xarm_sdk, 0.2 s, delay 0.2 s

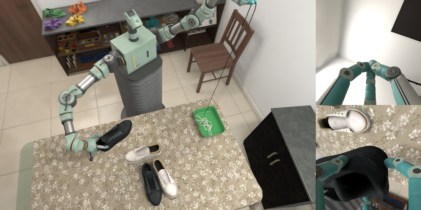R 363 -576 251, 3 51 -86, -81 -48 -32, 81, tips 0 -51 146, 35 21 146, -48 24 147. L 629 216 1092, 90 -40 16, -20 -72 -67, 0, tips 0 8 150, 2 -1 147, -8 1 148. Base. Camera 994 -568 1564, -41 32 -85, 64 77 -1
right.set_servo_cartesian([363.4, -575.8, 251.1, -159.7, 23.8, -50.7])
right.set_gripper_position(487)
right.move_thumb(0.0, -50.9, 146.5)
right.move_index(35.5, 21.1, 146.2)
right.move_middle(-48.4, 23.6, 146.7)
left.set_servo_cartesian([628.5, 216.4, 1092.3, -76.4, -46.7, -123.7])
left.set_gripper_position(0)
left.move_thumb(0.0, 8.4, 149.7)
left.move_index(1.7, -1.2, 146.9)
left.move_middle(-7.9, 1.4, 147.7)
base.move(0.0, 0.0, 0.0)

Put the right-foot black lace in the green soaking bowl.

right.set_servo_cartesian([363.8, -575.4, 202.9, -159.3, 24.2, -50.5])
right.set_gripper_position(397)
right.move_thumb(-1.0, -26.1, 141.7)
right.move_index(26.2, 18.4, 145.2)
right.move_middle(-19.3, -2.9, 137.6)
left.set_servo_cartesian([627.9, 216.8, 1042.5, -76.3, -46.8, -123.8])
left.set_gripper_position(256)
left.move_thumb(0.0, -23.9, 128.4)
left.move_index(-28.9, 16.3, 118.2)
left.move_middle(27.5, 15.7, 118.4)
base.move(0.0, -0.1, 0.0)
